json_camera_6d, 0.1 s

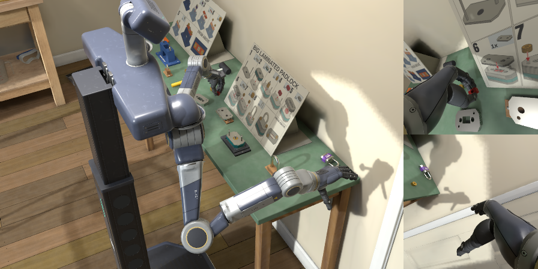R 430 179 1562, 61 64 47, 57 -77 29, 96, tips 15 -12 123, 21 106 124, 4 106 125, -13 107 122, -28 104 102. L 70 -194 2242, 5 76 65, -56 56 -61, 9, tips 16 -34 124, 24 -59 125, 7 -58 126, -10 -41 57, -22 -41 52. Base. Camera 1346, -5 -76 -64
{"right": {"position": [0.430, 0.179, 1.562], "rotation": [-0.544, -0.094, 0.834, 0.575, -0.766, 0.288], "gripper": 0.096, "thumb": [0.015, -0.012, 0.123], "index": [0.021, 0.106, 0.124], "middle": [0.004, 0.106, 0.125], "ring": [-0.013, 0.107, 0.122], "little": [-0.028, 0.104, 0.102]}, "left": {"position": [0.070, -0.194, 2.242], "rotation": [0.828, 0.333, -0.452, -0.559, 0.557, -0.614], "gripper": 0.009, "thumb": [0.016, -0.034, 0.124], "index": [0.024, -0.059, 0.125], "middle": [0.007, -0.058, 0.126], "ring": [-0.010, -0.041, 0.057], "little": [-0.022, -0.041, 0.052]}, "base": [0.000, 0.000, 0.000]}

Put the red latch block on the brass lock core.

{"right": {"position": [0.430, 0.179, 1.562], "rotation": [-0.544, -0.095, 0.834, 0.575, -0.766, 0.288], "gripper": 0.096, "thumb": [0.015, -0.012, 0.123], "index": [0.021, 0.106, 0.124], "middle": [0.004, 0.106, 0.125], "ring": [-0.013, 0.107, 0.122], "little": [-0.028, 0.104, 0.102]}, "left": {"position": [0.061, -0.175, 2.196], "rotation": [0.786, 0.367, -0.497, -0.616, 0.528, -0.585], "gripper": 0.000, "thumb": [0.017, -0.052, 0.118], "index": [0.023, -0.051, 0.122], "middle": [0.006, -0.049, 0.122], "ring": [-0.011, -0.042, 0.057], "little": [-0.021, -0.042, 0.051]}, "base": [0.000, 0.000, 0.000]}
